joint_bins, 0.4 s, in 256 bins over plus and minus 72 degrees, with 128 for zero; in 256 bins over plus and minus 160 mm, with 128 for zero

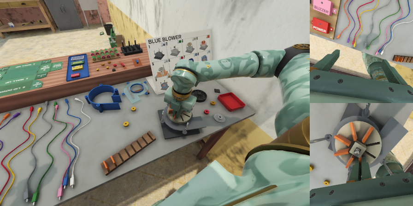R joints 96 69 -100 129 -128 97 96, 375 -288 99, 1 0 -100, -90 -44 0, 4. L joints 110 64 -80 105 154 -139 96, 448 347 292, 0 0 -100, 0 -100 0, 110. Torso joints 307. Base. Head -31 47. Camera 146 -41 522, 58 -35 -73, -51 -86 0

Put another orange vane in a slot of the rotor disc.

128 128 128 128 128 128 128 44 128 128 128 128 128 128 128 255 128 128 128 128 128 128
